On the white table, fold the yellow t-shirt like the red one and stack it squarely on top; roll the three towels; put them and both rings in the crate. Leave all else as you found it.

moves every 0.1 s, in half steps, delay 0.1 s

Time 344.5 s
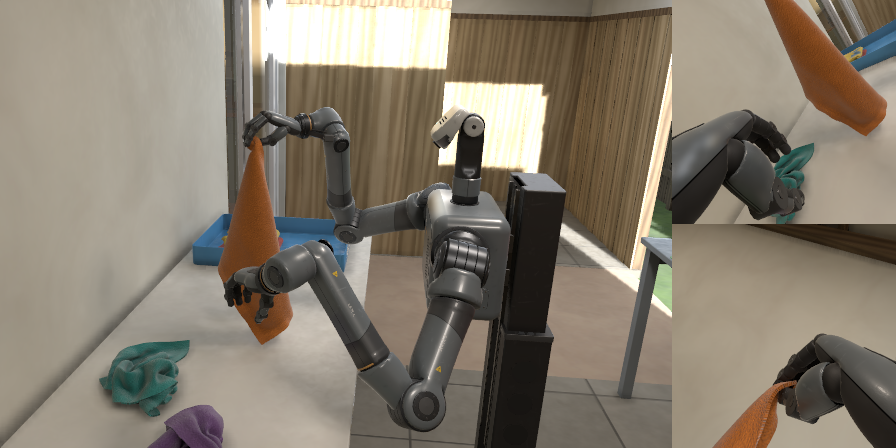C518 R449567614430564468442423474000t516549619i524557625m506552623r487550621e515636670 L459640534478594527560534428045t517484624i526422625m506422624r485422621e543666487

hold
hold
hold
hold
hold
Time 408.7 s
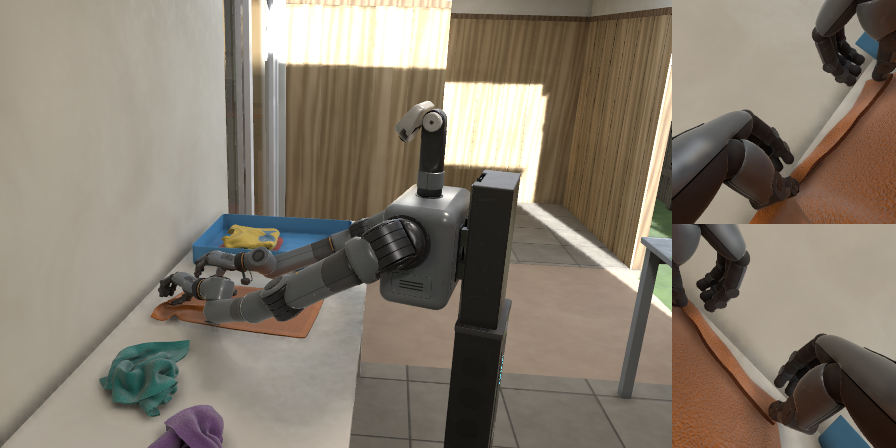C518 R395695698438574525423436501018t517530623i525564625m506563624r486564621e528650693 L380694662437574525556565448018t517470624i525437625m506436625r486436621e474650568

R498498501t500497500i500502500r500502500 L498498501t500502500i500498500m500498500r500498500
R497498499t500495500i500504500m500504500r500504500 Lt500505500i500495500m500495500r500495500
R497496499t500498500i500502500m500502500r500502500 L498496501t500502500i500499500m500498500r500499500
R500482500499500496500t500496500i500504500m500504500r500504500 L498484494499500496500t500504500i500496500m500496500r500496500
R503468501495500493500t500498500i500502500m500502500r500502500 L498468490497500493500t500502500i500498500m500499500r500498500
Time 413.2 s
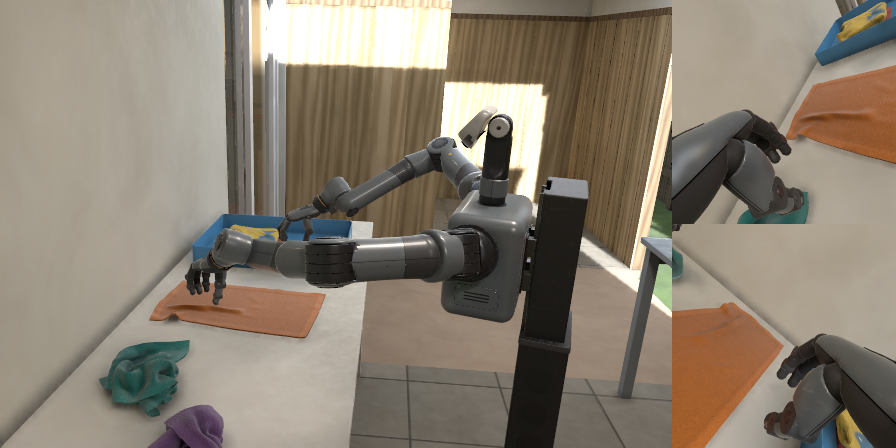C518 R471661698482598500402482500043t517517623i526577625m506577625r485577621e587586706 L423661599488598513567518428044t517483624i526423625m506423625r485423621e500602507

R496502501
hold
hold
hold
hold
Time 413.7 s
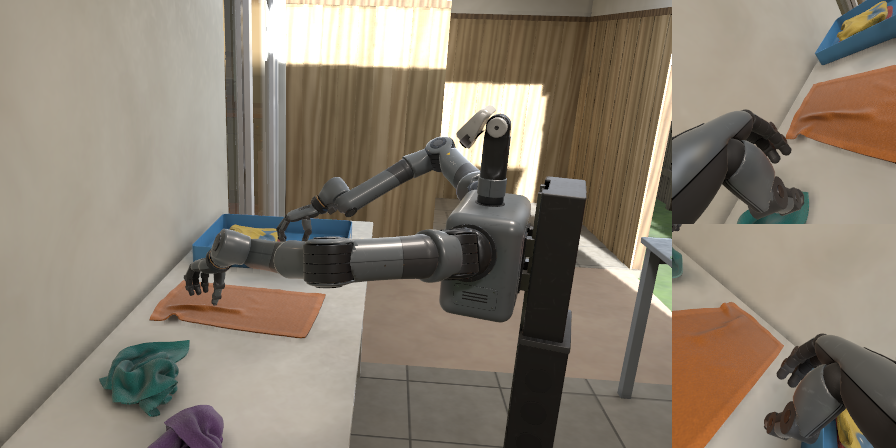C518 R470662699483598499402483500043t517517623i526577625m506577625r485577621e586586706 L422662599488598512567517428044t517483624i526423625m506423625r485423621e500602507

hold
R509514486501498497500 L533512519499494498500m500501500
R521526472t500501500r500499500 L566524536497488497500t500499500i500501500r500501500
R525530466501496497500i500499500m500499500 L580532546497486497500
R524532467500496496500 L579530548497486499500i500501500
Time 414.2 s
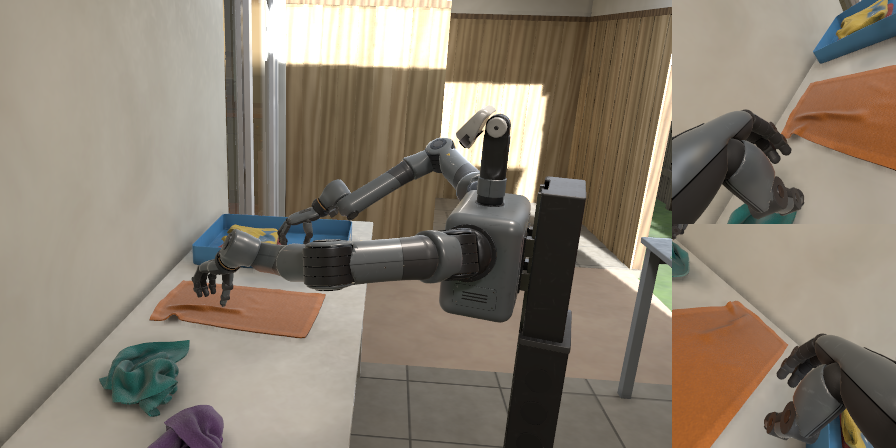C518 R472665696484599500401484499043t517517623i526577625m506577625r485577621e587588706 L428665603489599511571516431043t517483624i526424625m506423625r485423621e500604506

R522532468500496496500t500504500i500497500 L579532546497486497500m500501500
R524534467500496496500t500501500i500499500m500499500r500499500 L575532543497486497500t500499500r500501500
R523532465500496496500t500503500i500498500m500498500 L578532544497486497500i500501500m500501500
R523532465502496495500t500499500i500499500m500499500r500499500 L579530546497486497500i500501500r500501500e488526535
R524534467t500499500m500499500r500499500 L579530546497488497500t500495499i500502499m500502499r500501500e488524539
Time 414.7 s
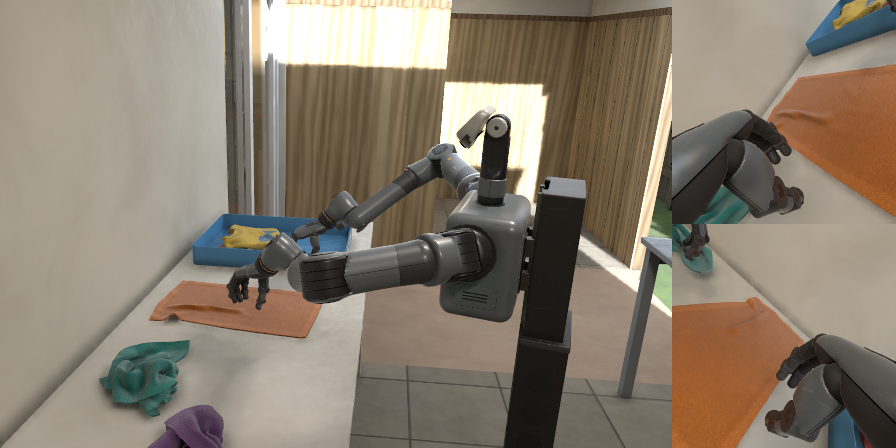C518 R478673687488599500401488495039t517520623i526575625m506575625r485575621e589592708 L449673615490599507579512441041t517482624i526425625m506424625r485424621e498612510

R524534467500496496500t501500500r500499500 L576530545499488496500t500499500i500501500m500501500r500501500e488528546
R524532467500496496500t500501500m500499500 L578532544497486497500t500496500i500502500m500502500r500501500e489530549
R523530465500496496500i500499500m500499500r500499500 L578532544497486497500t500501500r500501500e491532558
R524532467500496496500t500503500i500498500 L578532544497486497500t500497500r500501500e493532559
R522532470500496496500t500499500i500499500 L573532542497488497500t500501500
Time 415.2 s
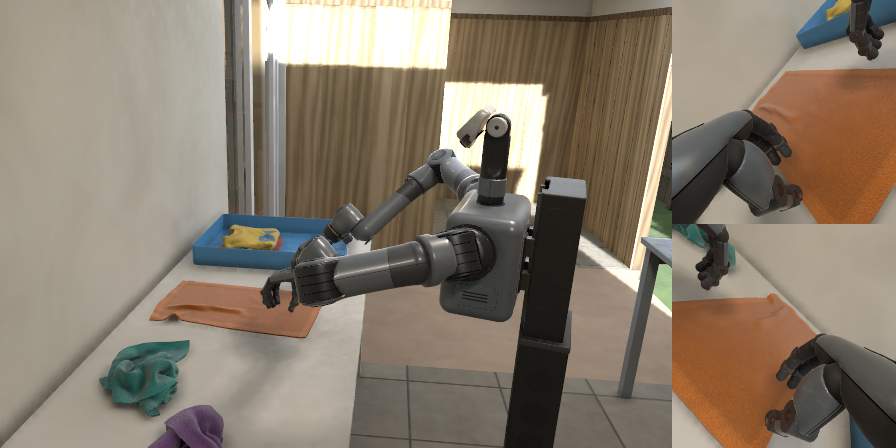C518 R485682678491600501401492492037t517520623i526574625m506574625r485574621e589596709 L470681627492600503587509451036t517479624i526427624m506427625r485426621e495620523

R514532481501498497500t500500501 L545530527
R505532491t500499500 L516532509499498498500
R501534497 L501532497
R502534499499500498500 L501532497
R503532501 L502532499499500498500
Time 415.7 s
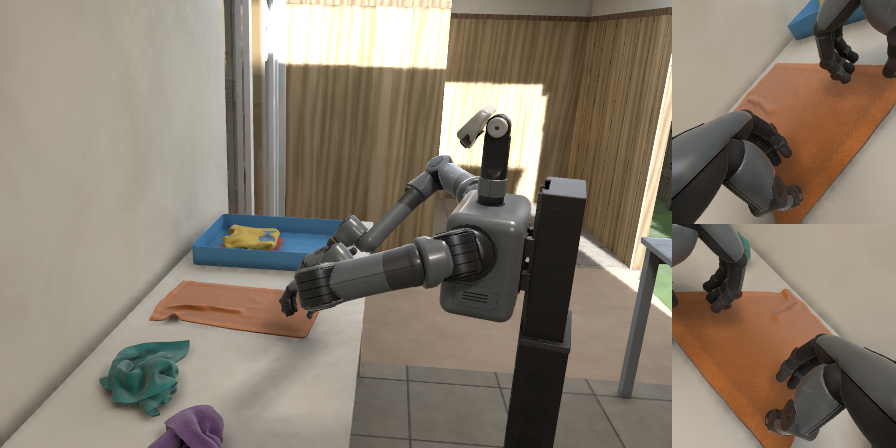C518 R488691673493600501401494490036t517520624i526572625m506574625r485574621e588602709 L481690633493600501590506456036t517479624i526427624m506427625r485426621e495627531

R503530501 L504532499
R503532501 L504530499e503510503
R502530499499500498500 L502528499e502508506
R502518499 L500518500
L502510499501500497500
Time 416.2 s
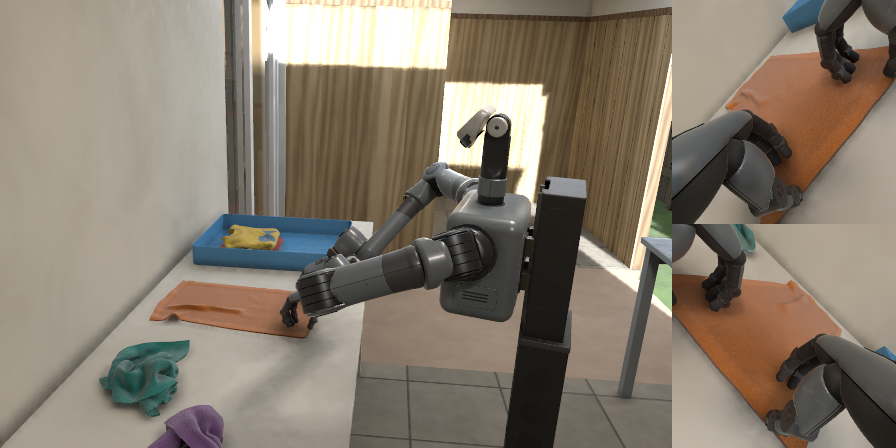C518 R488699673495600501401495490037t517520623i526572625m506574625r485574621e586607709 L481698633494600501590506456036t516480624i526427624m506427625r485426621e496630533

R500506500t501500500
L499510498
Rt501502500i500499500m500498500r500498500 Lt502499500i500501500m500502500r500502500
R498506501t501507499i500496499r501494500 L497508499t502494500i500503500r501506500
Rt502516497i499491498m500496499 Lt502486498i499507499m500504499
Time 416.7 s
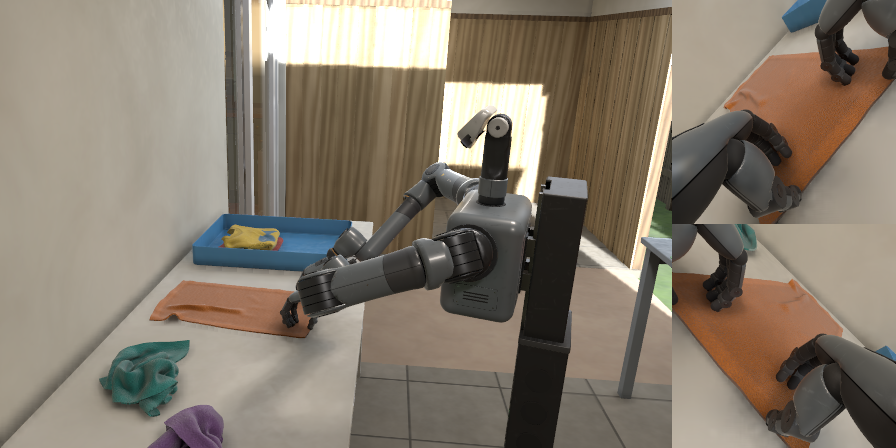C518 R489699673495600501401495490036t516521623i526572625m506573625r485573621e586607709 L482698633495600501590505456035t516479623i526428624m506427625r485427621e496630532

R496506501t503526493i499486497m500493498r500495500 L496508500t503475493i499513497m500507498r500505500
Rt503529490i499484496m500490497r500497500 L496508500t504469489i499517495m500510497r500504500
R497502503t502521492i499486496m500491498r500496500 L496504500t503479492m500509498r500504500
R499500503t501512496m500493499r500495500 Lt501490497i499509498m500506499r500504500
R499500503t501508497i499490497r500494500 L499502498t501493498m500504500r500504500
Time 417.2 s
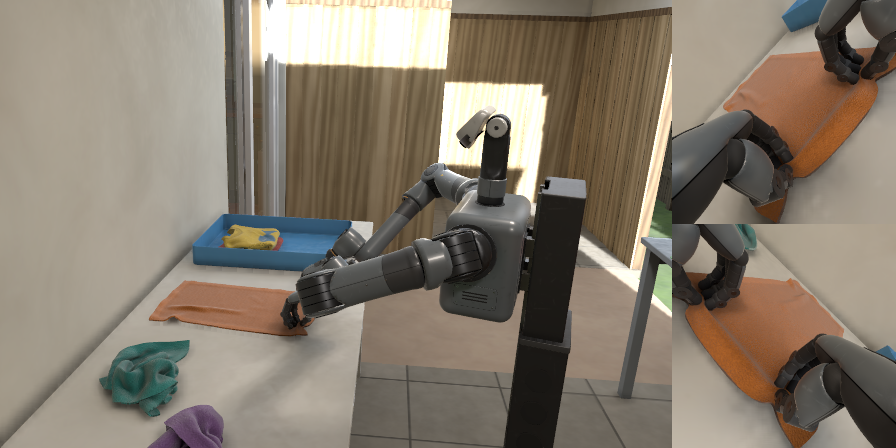C518 R488700673495600500401495490001t518544618i525561622m506563622r486566621e586608709 L481698633495600501590505456001t518455618i525438622m506437622r486435621e496630532

R496502501t501507498i499490498m500496500r500495500 L497504499m500504500r500504500
Rt501505499i499491498r500496500 L496504500t501494499i499509498r500504500
R496502501t501506498i499490497m500496499r500497500 L495504498t501494498i499509498m500504499r500504500
R496502501t501506498i499491497m500496499r500497500 L495504498i499509498m500504499
Rt501508497i499490497m500496499 Lt501490496i499511497m500505499r500502500
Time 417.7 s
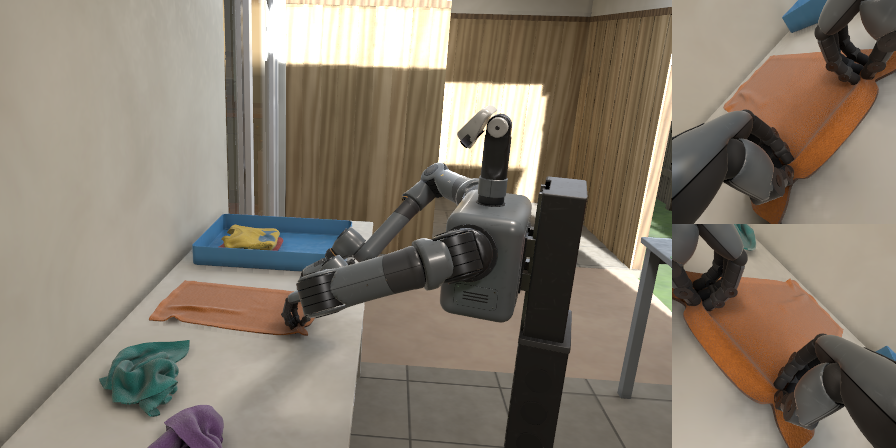C518 R488700673495600501401495490000t518544619i525559624m506561623r486559621e585608709 L481698633495600502590505456000t518456619i525439623m506440623r486440621e496630532

R496502501t502511496i499488496m500495499r500498500 L495504498t501487495i499513496m500506499r500502500
Rt502516493i499486495m500494498 L495504498t502483492i499515494m500507497
R496504501t503520490i499483493m500492497r500499500 L493506498t503479490i499517493m500508497r500502500
R496504501t503521490i499482493r500498500 Li499518493
R496504501m500492497 L495506498t503478489m500509497
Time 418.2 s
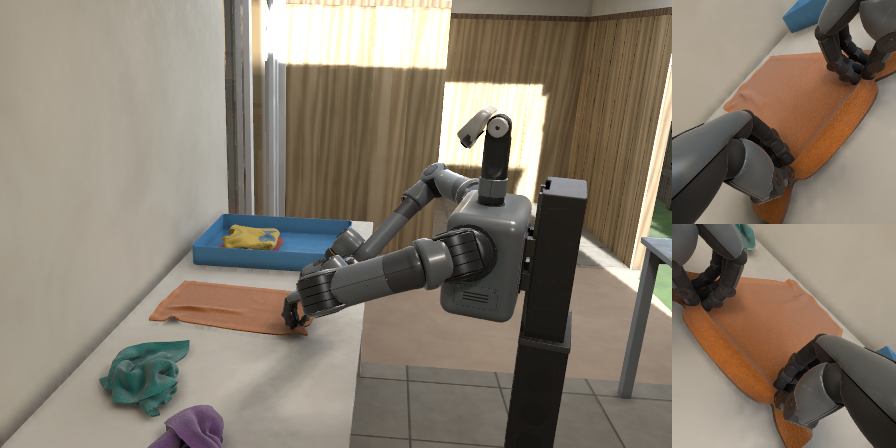C518 R487700673495600501401495490000t518544620i525558624m506559623r487556621e585608709 L480698633495600502590505456000t518456620i525440624m506441624r487444621e496630532

R496504501t503522489i499482492m500491496 L495506498r500501500
R496504501i498481492r500498500 Lt503477488i498519492m500509496r500502500
Rt503523488m500491496 L495506498m500509496
hold
Lm500510496
Rm500490496 Li498520492
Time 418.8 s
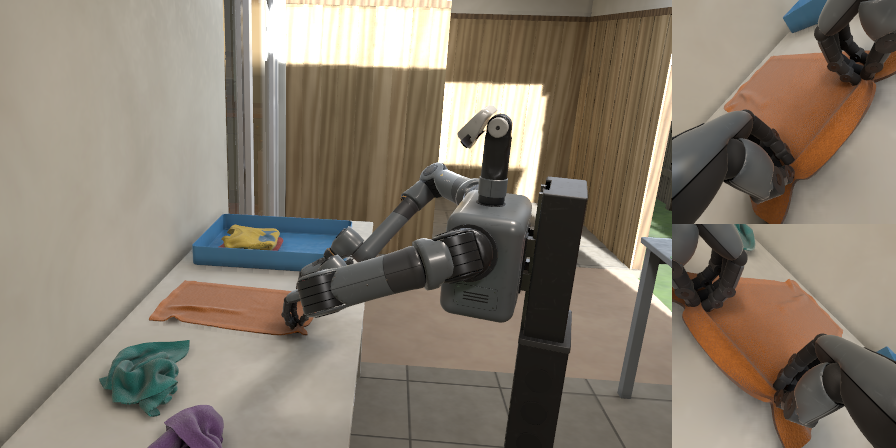C518 R486699673495600501401495490000t518544620i524557624m506558624r487553621e584608708 L479698633495600502590505456000t518456620i525441625m506442624r487447621e496630533

hold
Ri498481492 Lr500501500
Rt504524488r500499500 Lt503476488
R501504502 L499506496498500501500
R511502500501500504500i498480492 L507502495498500505500m500510495
R521498498504500509500i498480491m500490495 L517498493499500509500i498520491
R527494498503500512500t504525487m500489495r500499500 L526496494502500510500t503476487i498521491m500511495r500501500
R529490497502500510500 L528492493502500510500
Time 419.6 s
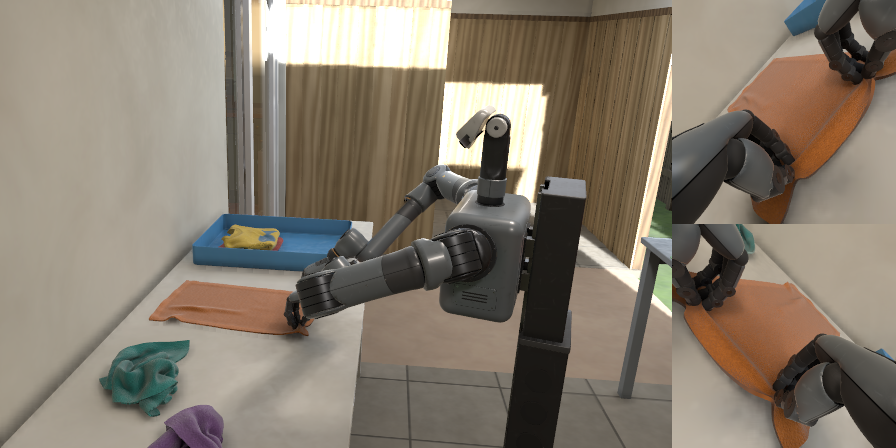C518 R489699673491600502401491489000t518544621i524557625m506558624r487552621e588609709 L481697633490600502589509456000t518455621i525441625m506442625r487447621e496631532

R529488497 L529488493
R528490495501500502500i498479491 L530488495e499496503
R530490495501500502500 L530490495e499496503
R530490495 L530490495e500500500
R530488495r500499500 L530488495
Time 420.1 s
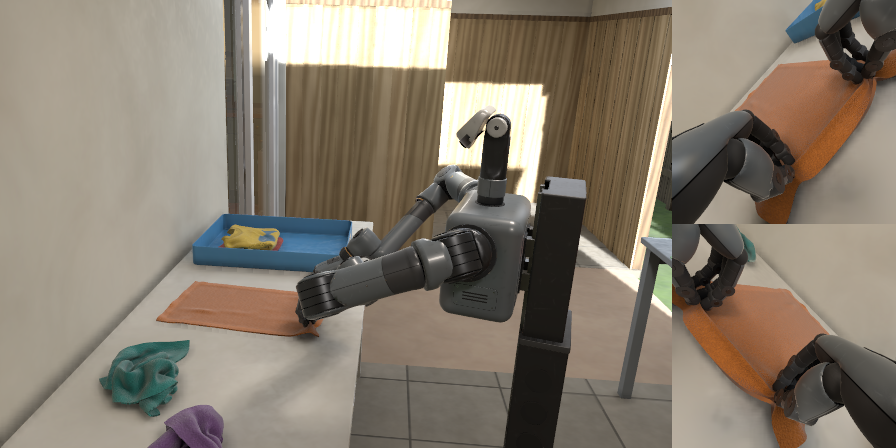C518 R496696672486599502401487490000t517545621i524557625m506558624r487551621e597610711 L489695631487599502589513456000t518456621i525441625m506442625r487448621e496631532

R528488495499500498500t504525487m500488495 L528488493
R512488497498500490500e495470498 L509488496498498490500
R492488501496500480500i498479490 L492486501496498480500
R480486504495500476500 L482486503495500476500
R481486501496500474500t504526486 L482488503495500476500t503475487e494476496
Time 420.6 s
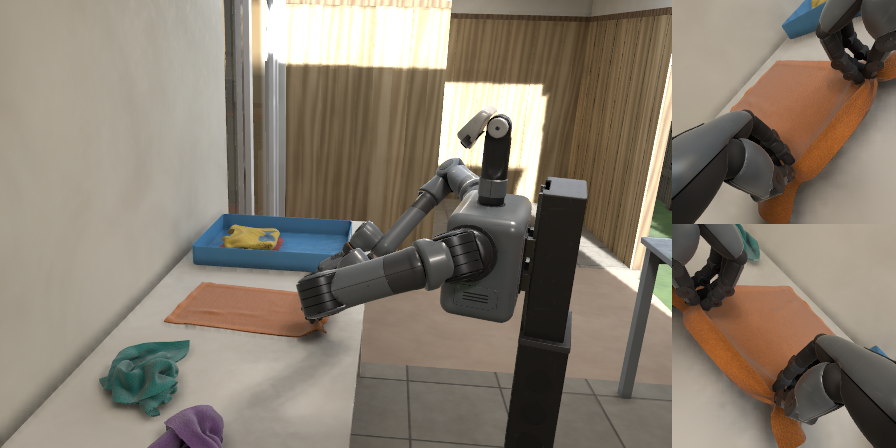C518 R500693671496600500401496490000t517545621i524556625m506558625r487550621e598604711 L493691631496600501590504457000t518456621i525441625m506442625r487448621e496630531

R484484502496500474500 L484486502497500475500
R484486502495500476500 L484486502497500475500
R479494502495500476500 L477494503496500474500
R474502504496500474500 L474502504494500474500
R470506505495500472500 L469506504494500474500m500511495
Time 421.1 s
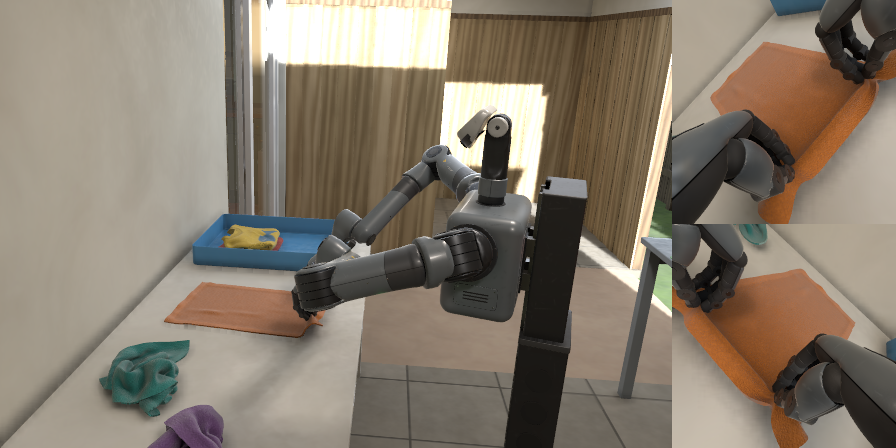C518 R495690672519598497402518489000t517545621i524555625m506557625r487550621e584593707 L488689631519598496588481457000t518456621i525441625m506442625r487448621e495626531

R472508505495500472500 L470508505496500474500
R473508502496500474500 L472506505497500475500
R474508504497500475500e443512471 L472506505497500475500i498521491
R474512504494500474500 L474512504497500475500
R475516503494500474500r500499500 L475518503495500476500
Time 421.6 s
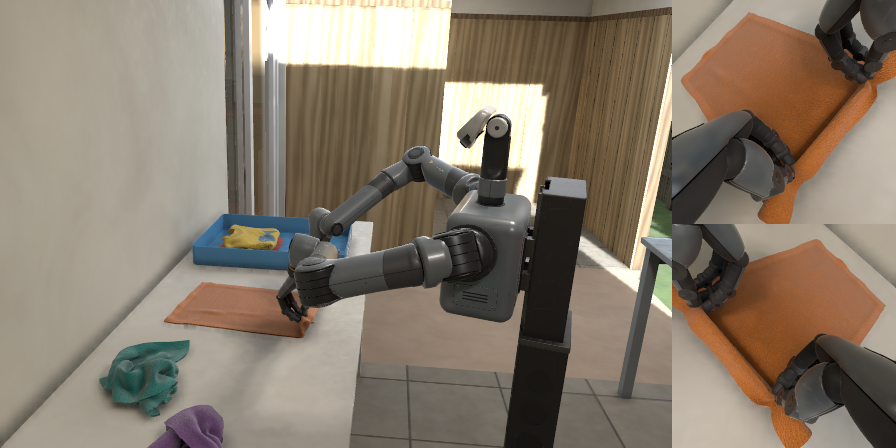C518 R488692673542590493410541488000t517546621i524551623m506558625r487550621e568593700 L481691633542590493581459458000t518456621i525441625m506443625r487448621e494625534

R478520504497500475500 L475518503495500476500e501502530
R480518504497500477500 L479518502495500476500m500511495r500501500e502502532
R488510503497500486500 L487510501499500486500
Lt503474486i498521491
hold
